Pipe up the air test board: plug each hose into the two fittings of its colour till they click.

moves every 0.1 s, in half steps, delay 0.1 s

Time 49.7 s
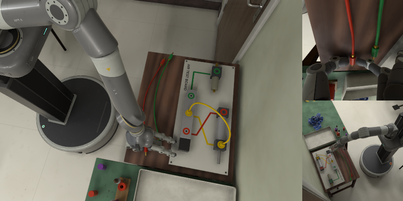C570 R486749285514595471599484497015t500479658i530624657m500518660r470625657e449601351

Rm500495500
Rt500499501m500500499
Rt500504497i500498502m500490494r500497503
Rt500511493i500494505m500480487r500493506
R500500500t500513492i500493506m500478486r500493506
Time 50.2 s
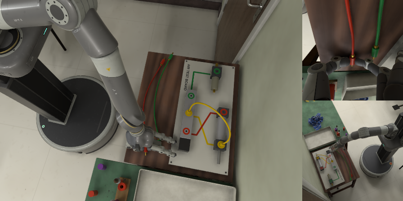C570 R486749285514595471599484497011t500481658i530624657m500515660r470624657e449601351

Rt500512493i500492506m500479487r500492506
R500500500i500492506m500479488r500492506
R500498500t500511494i500492506m500481490r500492506
R498490501t500513493i500492506m500479488r500492505
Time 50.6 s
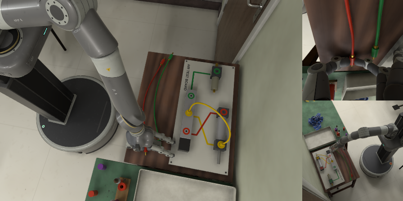C570 R487749285515595471599484497009t500482657i530618663m500514659r470615665e448601351

R498480501501500502500t500515491i500492506m500476485r500492505
R502464499504504501500t500514491i500492505m500477485r500492505
R506450500508508499500t500511493i500492505m500482489r500492505e492474520
R510440499513514500500t500508496i500492505m500487493r500492504e491474516
